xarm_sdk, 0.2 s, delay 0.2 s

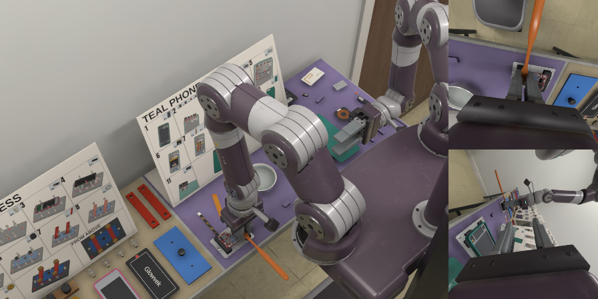R 272 -93 134, 0 100 -1, 1 1 100, 40. L 285 218 36, 2 1 -100, 0 100 1, 12. Base. Camera -296 679 1401, 48 -35 -81, -63 -77 -4
right.set_servo_cartesian([271.9, -92.9, 134.4, 90.3, -0.5, -179.8])
right.set_gripper_position(360)
left.set_servo_cartesian([284.9, 218.2, 35.8, 179.7, 0.9, 180.0])
left.set_gripper_position(107)
base.move(0.0, 0.0, 0.0)

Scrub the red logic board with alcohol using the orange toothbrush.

right.set_servo_cartesian([271.8, -92.8, 134.5, 90.3, -0.6, -179.8])
left.set_servo_cartesian([294.3, 214.9, 33.3, 179.8, 0.6, 179.9])
left.set_gripper_position(0)
base.move(0.1, 0.0, 0.0)
